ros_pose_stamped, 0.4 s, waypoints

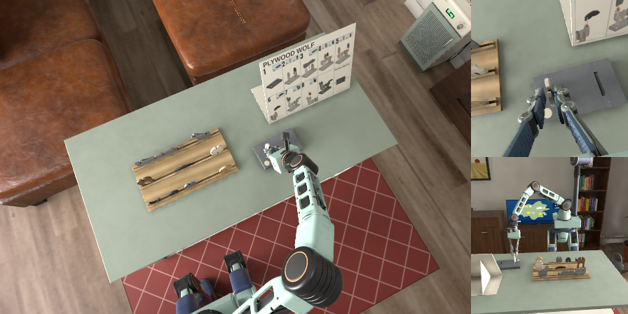R 495 -459 104, 51 2 -86, 5 -100 1, 17. Base. Camera 270 -198 1153, 24 -11 -96, -43 -90 0
pose: {position: {x: 0.4947, y: -0.4589, z: 0.1044}, orientation: {x: -0.964, y: -0.026, z: -0.264, w: 0.003}}
gripper: {position: 0.0170}
base: {forward: 0.0000, left: 0.0000, turn_left: 0.000}

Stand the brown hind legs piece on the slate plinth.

pose: {position: {x: 0.4865, y: -0.4372, z: 0.1537}, orientation: {x: -0.969, y: -0.005, z: -0.246, w: 0.029}}
gripper: {position: 0.0300}
base: {forward: 0.0000, left: -0.0001, turn_left: 0.000}
